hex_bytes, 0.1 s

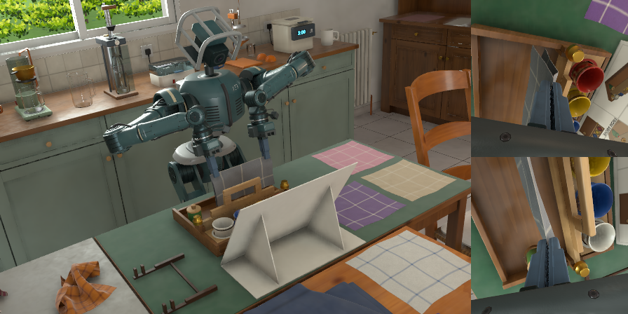R -135 720 1492, 19 96 -19, 53 -27 -81, 2. L 46 721 1608, 10 96 -25, 54 -26 -80, 2. Base. Camera 901, -4 41 91, 100 9 0

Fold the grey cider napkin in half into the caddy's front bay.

7C682A8427D17FF7FDFEE7CD8368457C981180BFE3800800800
